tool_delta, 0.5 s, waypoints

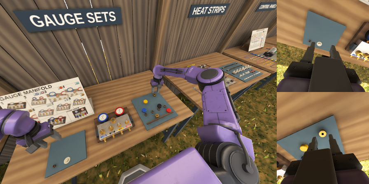R 150 583 575, 0 100 -1, 98 0 21, 39. L -430 501 143, 0 100 0, 82 0 57, 50. Base. Camera 644, 0 72 69, 100 0 0

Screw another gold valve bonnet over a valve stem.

R501499544500501497500 L500500500 B500500500
